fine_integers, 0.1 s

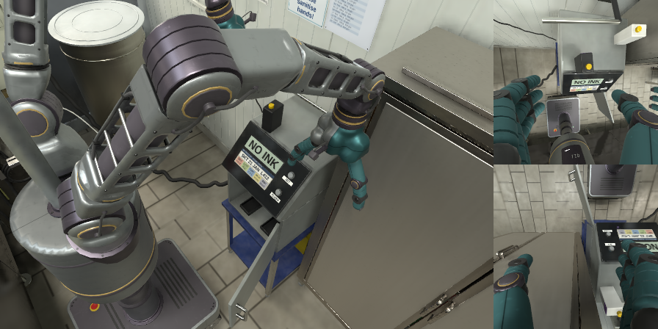R 628 -433 1297, 0 0 -100, 0 100 0, 202, tips 0 -119 232, 37 116 235, 0 116 235, -37 116 235. L 687 40 1362, 23 -22 -95, -2 -98 22, 166, tips 0 102 233, 37 -93 235, 0 -93 235, -37 -93 235. Camera 29 -739 2083, 43 48 -77, 77 -64 3
62808,-43303,129735,3,-31385,-49,20170,0,-11904,23207,3685,11635,23473,0,11635,23473,-3685,11635,23473,68720,4008,136185,28985,84,3463,16589,0,10156,23256,3685,-9263,23484,0,-9263,23484,-3685,-9264,23484

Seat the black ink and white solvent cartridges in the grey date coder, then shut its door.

62820,-43327,129713,4,-31407,-19,20170,0,-11900,23209,3685,11633,23473,0,11633,23473,-3685,11633,23473,70573,2945,138133,27453,226,5050,14885,0,9356,23256,3685,-8163,23484,0,-8163,23484,-3685,-8164,23484
